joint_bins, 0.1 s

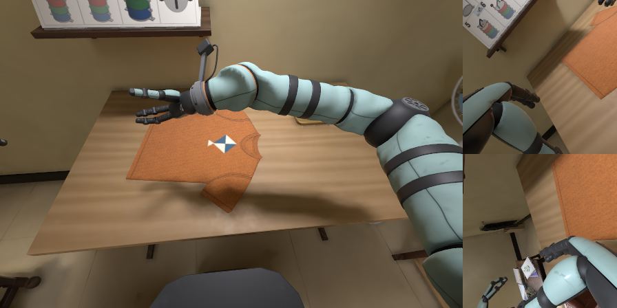R joints 87 40 -63 102 -84 33 -57, 472 148 1068, -26 94 23, 39 32 -87, 81, tips 13 -10 103, 18 89 104, 3 90 105. L joints -30 87 66 130 116 -92 60, 374 402 1038, 0 0 -100, -100 0 0, 81, tips 13 10 103, 18 -89 104, 3 -89 105. Torso joints 183. Base. Head -5 42. Camera 179 -5 1292, 59 -7 -81, -9 -100 2

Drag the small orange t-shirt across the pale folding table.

106 125 144 117 156 93 154 255 128 128 128 128 128 128 128 128 128 128 128 129 128 129 128 128 255 128 128 128 128 128 128 128 128 128 128 128 128 128 128 128
